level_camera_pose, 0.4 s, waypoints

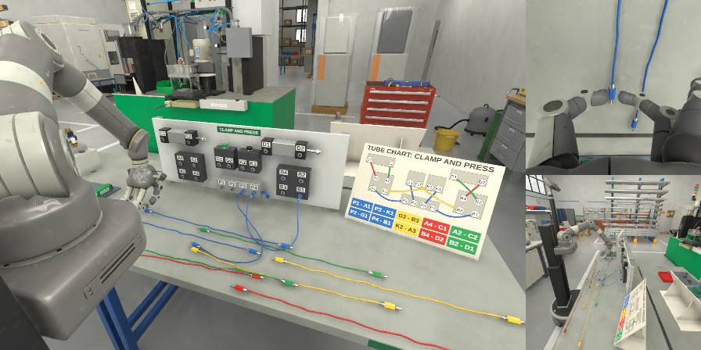R -468 573 875, -1 100 -4, -32 -4 -95, 14, tips 0 -20 158, 30 124 157, 0 18 161, -30 125 157. Base. Camera 1392, -1 45 89, 100 2 0
R383643469499600496468496405014t500500500i500500500m500500500r500500500 B500500500

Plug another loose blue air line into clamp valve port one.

R383652469499600497468496405014r500499500
